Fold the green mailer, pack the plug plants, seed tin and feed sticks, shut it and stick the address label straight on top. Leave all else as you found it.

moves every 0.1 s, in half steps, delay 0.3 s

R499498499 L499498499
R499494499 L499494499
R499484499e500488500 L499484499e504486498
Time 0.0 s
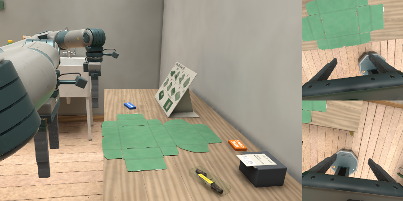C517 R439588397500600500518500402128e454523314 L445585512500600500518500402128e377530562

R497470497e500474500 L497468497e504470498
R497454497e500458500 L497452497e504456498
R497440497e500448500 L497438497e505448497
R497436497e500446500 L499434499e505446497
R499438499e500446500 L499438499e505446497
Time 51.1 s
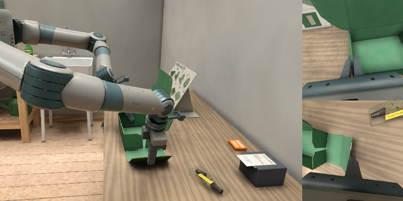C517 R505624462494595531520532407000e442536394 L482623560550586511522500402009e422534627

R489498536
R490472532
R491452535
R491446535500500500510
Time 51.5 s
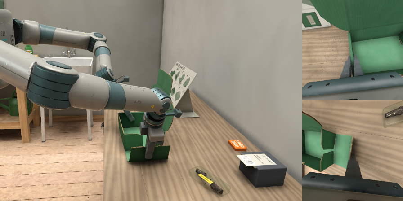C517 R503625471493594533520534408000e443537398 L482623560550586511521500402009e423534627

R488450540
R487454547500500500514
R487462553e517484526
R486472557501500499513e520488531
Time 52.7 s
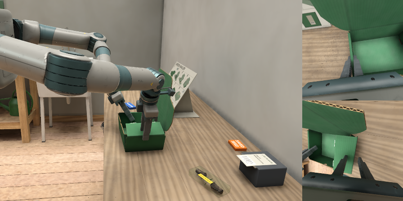C517 R498612493493594533520534408043e450532407 L482623560550586511522500402009e423534627

R493516520
hold
R497504503
hold
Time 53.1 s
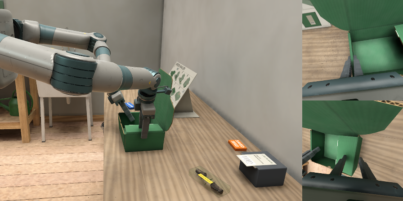C517 R496614502495594533521533408051e452533411 L482623560550586511522500402009e423534627

hold
R499506499497500492500
R499512499493500483500 L497502497499502504526
R499518499490502472500
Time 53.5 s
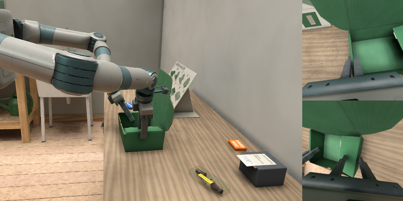C517 R496615503498595531522531408051e452533412 L482623560550586511522500402009e423534627

R499520499488502465497e501492501 L497494500
R498520496487504461500 L487462499498500509500
R498518493487504461500 L479430497495500514500
R498520490485506460500 L470406495495500520500
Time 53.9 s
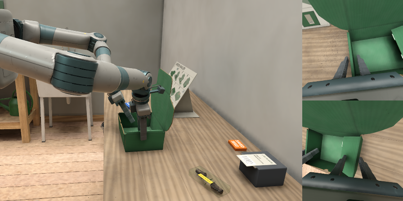C517 R496617503507596528524525406052e452532411 L482624559549586511521500402035e423534627

R499520486484508461500 L471404490494498522496
R502520480484510461500 L487428472493486520500
R504514474487510464460 L510460453491474519495
R505510480491506474460 L528486436490464518500
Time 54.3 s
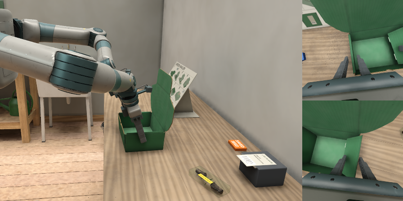C517 R496620502530593520526512404049e451532411 L479613559542590509521500402035e423527628

R501506487495504485490 L536494430489460515495
R500504494498502493494 L536496430488458513500
R500504497499502499493 L536496430488458513496
R499502499500500500494 L534496432488458513500
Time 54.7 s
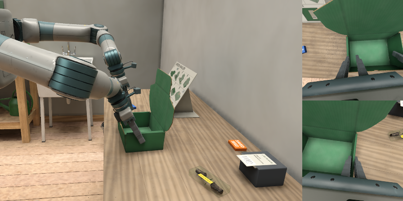C517 R496622499548587512523501403013e451536411 L480606551531595509535498406021e426521623

R500502500499500501495 L536496430488460513495
L536496430489460512500
L536496430489460512488
L534496429489458512500
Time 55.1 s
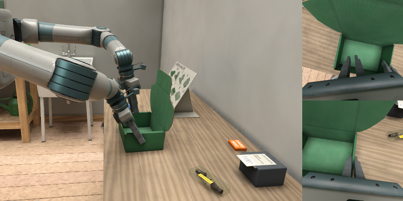C517 R496623498549586512522501403009e451537411 L486606541521597509554496416017e432524609

L534496429488458513500
L536496427488458513500
L537498423489460512500
R499504501e503496505 L536508412491466510500
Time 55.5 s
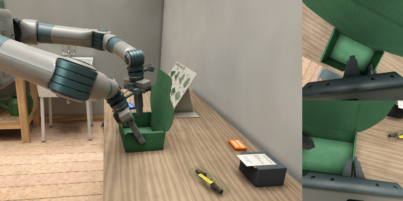C517 R497623498549586511523500403008e451537411 L493605527510599507575497434000e436526594

R499506501 L534520402493472507500
R497508500 L526528408495482503500
R497510500 L520532424
R497512500 L512532454
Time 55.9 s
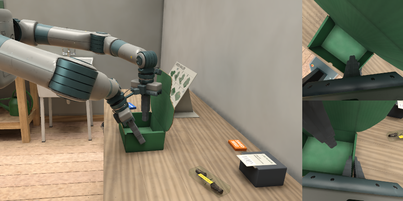C517 R497623498549586511522500403008e451537411 L498605516502600503587500450000e438529576

R499514501 L505534480
R499516501 L501532496
R499518501 L499530501
R499520501 L499536501
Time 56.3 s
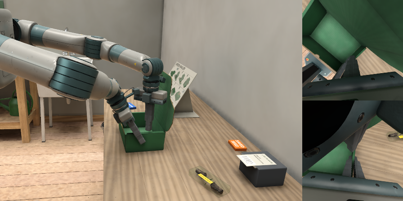C517 R497623498549586511522500403008e451536412 L502611502499600500591501458000e437532555

R499522501 L499540501
R499524501 L499542501
R499526501 L499546501
R497528500 L499548501
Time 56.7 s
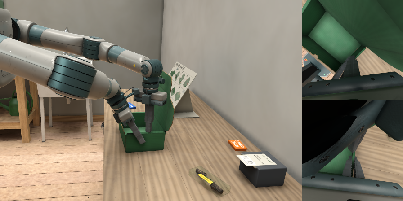C517 R497623498549586511522500403008e451536412 L502612501500600500591500458000e436533553

R497530500 L500550500
R497530500
R497528500 L500548500
R499530501
